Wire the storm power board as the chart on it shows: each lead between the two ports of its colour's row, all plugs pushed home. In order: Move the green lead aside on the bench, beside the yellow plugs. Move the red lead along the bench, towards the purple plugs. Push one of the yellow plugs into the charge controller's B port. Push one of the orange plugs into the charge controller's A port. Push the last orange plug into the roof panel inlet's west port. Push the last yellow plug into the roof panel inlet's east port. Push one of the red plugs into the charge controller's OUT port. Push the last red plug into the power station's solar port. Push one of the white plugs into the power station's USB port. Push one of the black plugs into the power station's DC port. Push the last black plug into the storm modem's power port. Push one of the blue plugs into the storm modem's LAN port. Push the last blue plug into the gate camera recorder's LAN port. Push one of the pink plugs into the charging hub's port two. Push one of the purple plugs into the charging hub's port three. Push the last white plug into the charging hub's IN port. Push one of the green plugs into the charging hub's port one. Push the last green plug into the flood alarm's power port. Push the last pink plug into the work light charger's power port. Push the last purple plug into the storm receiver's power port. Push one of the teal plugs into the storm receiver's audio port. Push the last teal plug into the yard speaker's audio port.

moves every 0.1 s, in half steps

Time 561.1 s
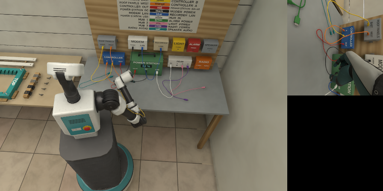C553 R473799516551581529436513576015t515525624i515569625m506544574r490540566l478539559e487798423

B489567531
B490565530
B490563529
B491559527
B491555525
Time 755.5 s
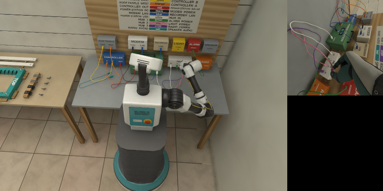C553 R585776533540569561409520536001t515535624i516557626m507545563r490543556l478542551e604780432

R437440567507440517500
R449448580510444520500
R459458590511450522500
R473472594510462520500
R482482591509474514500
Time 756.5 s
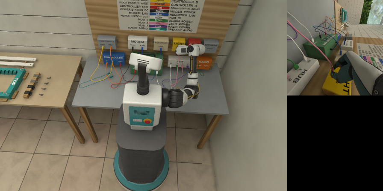C553 R572766565495565576400501492001t515535624i516557626m507545563r490543556l478542551e585775469

R499496496t501508498i502491497
Rr499500500
Rm500500501r500500501l501500501
Ri501491497
hold
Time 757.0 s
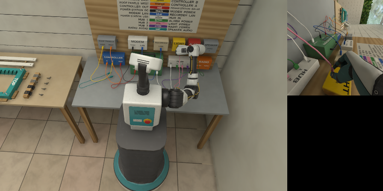C553 R572766565495565576400501492002t515534625i516557626m507545563r490543557l478542551e585776468

hold
hold
hold
R497496497
hold
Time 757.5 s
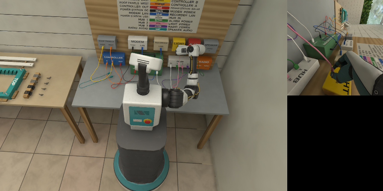C553 R572766565495565576400501492002t515534625i516557626m507545564r490543557l478542551e585776468

hold
hold
hold
hold
hold
R493498504498514501500
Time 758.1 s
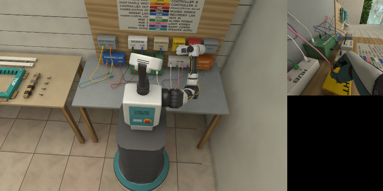C553 R572766565495565576400501493002t515534625i516557626m507545564r490543557l478542551e585776468

R488498510497526503500
R489498512499522502500t501511497
R495496510500510500500t501510497
R498496507
R499496502
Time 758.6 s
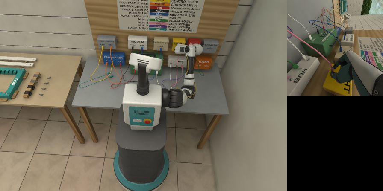C553 R571766568504566575400500505002t514534624i516558626m507545564r490543557l478542551e581778470

hold
hold
hold
hold
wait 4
R501496496500498508500
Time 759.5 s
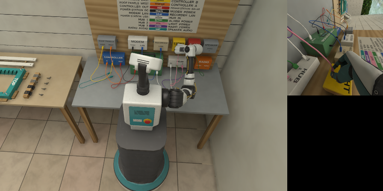C553 R571766568504566575400500505002t514534624i516558626m507545564r490543557l478542551e581778470

R505496494498496515500
R507496496500496513500
R502496501
R495496506
R494496508
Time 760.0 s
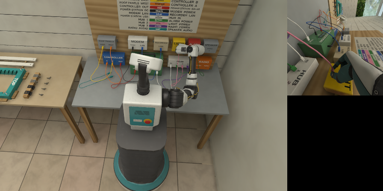C553 R572766568497566575400493503002t514534624i516558626m507545564r490543557l478542551e584776469

R497496509500498500500
R500496508498496501500
R502496508498496501500
R502496506500496500500
R499496504t502511497i502489497
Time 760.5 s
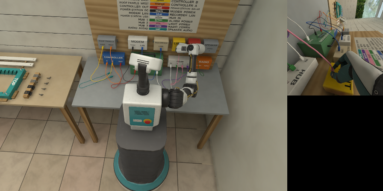C553 R572766570495567574400492500001t515535624i516558626m507545564r490543557l478542551e583774471

Rt502512496i502487496r500500499
R497498503t502514496i502485495m500500499
Rt501516495i502484494
Rt502517494i503482493
Rt502518493i503481492l500500499
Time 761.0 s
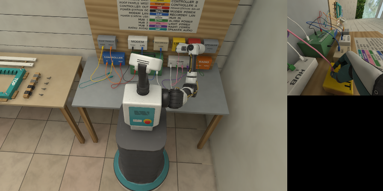C553 R572766570495566575400492500001t515535624i517557626m507545563r490543556l478542551e583774472

hold
R499498504500500500500t503527488i504473487
R498498507500498500500t503531486i506469484
R499496511t504531485i507468483
R500498513499498498500
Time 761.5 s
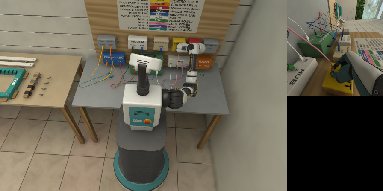C553 R572765571494567574400492498000t516536624i516557626m507545563r490543556l478541551e583773472

R499500517499498498500t503531485
R500500519
R500500519
R499502517500500500500
hold
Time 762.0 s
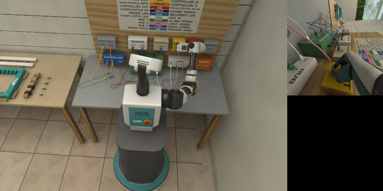C553 R572765571493567574400493497000t516537624i516558626m507545563r490543556l478541551e582772474

hold
R498502515t503530486i507467482
hold
hold
R497500503502506501500
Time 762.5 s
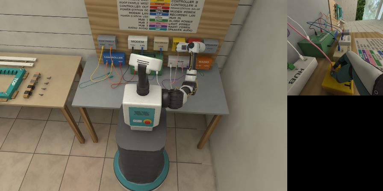C553 R572765572493567574400493497000t517537624i516558626m507545563r490543556l478541551e582772475

R495500497502508501500
R495500497502506499500
hold
hold
hold
hold
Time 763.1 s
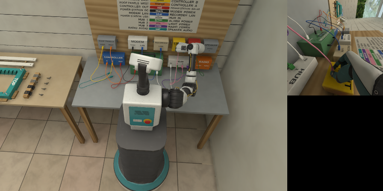C553 R572766572496567574400493500000t516536624i516557626m507545563r490543556l478541551e582774473

hold
Rt501516494i503482493
Rt500499500i500499500
Rt500498500i500502500
Rt500496500i499504500
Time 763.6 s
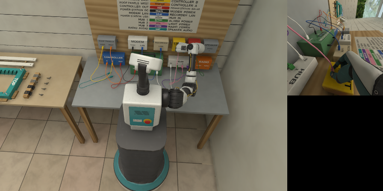C553 R572766572496567574400493500003t516534624i516559626m507545563r490543556l478541551e582774473

Rt500492500i499509499m500500502r500499502l500499501
Rt499491500i499509499m500497504r500497503l501498505
Rt499496500i500505499m500500505r500498506l500499504
Ri500501500m500498506r500499504l501498504
R499488484m499500507l501499504
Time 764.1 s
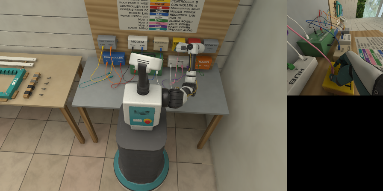C553 R572766572496567574400493500014t515526624i515567625m507544568r490540561l478540555e582774473

R498474461i500499500r500500502l501500504
R498460434500502500500r500500502
R496452411498502499500m500501502r500500502l500500502
R497454394492506494500r500500502
R500464383483510491500r500500502
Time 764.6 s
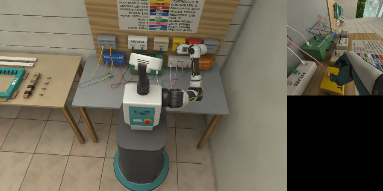C553 R572758555498568573400494503013t515527624i515567625m506543574r490540564l479539559e593775462

R502478378473516487500r500500502
R506490377466522483500
R509506380463528480500
R513524385460532479500
R520548402461538481500
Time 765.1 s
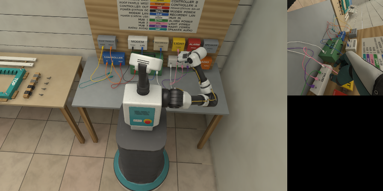C553 R575758524522583550403513522013t515527624i515567625m506544574r490540566l479539560e611766444

R529572430466546485500
R538592459478552490500
R543604485492556494500
R545602497503554495500
R540594500511548495500
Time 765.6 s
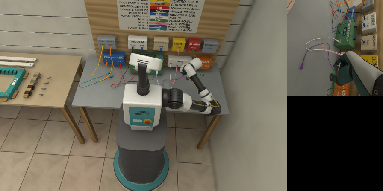C553 R586781513544587522423525558013t515527624i515567625m506544574r490540566l479539560e612772429

R532576496515540493500
R527560494517532493500
R519538494512522492500
R508518498
R498504501501504498500
